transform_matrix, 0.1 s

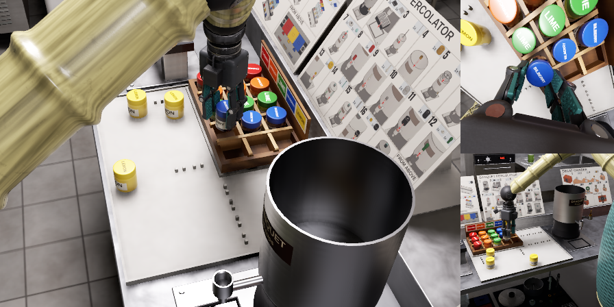R 768 40 108, 0 0 -100, 36 -93 0, 43. Camera 232 -666 842, 45 56 -69, 80 -60 2
matrix: 0.931 0.364 0.002 0.768 0.364 -0.931 0.005 0.040 0.003 -0.004 -1.000 0.108; gripper: 0.043

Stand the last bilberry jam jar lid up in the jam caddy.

matrix: 0.931 0.364 0.004 0.768 0.364 -0.931 0.005 0.040 0.006 -0.004 -1.000 0.103; gripper: 0.034
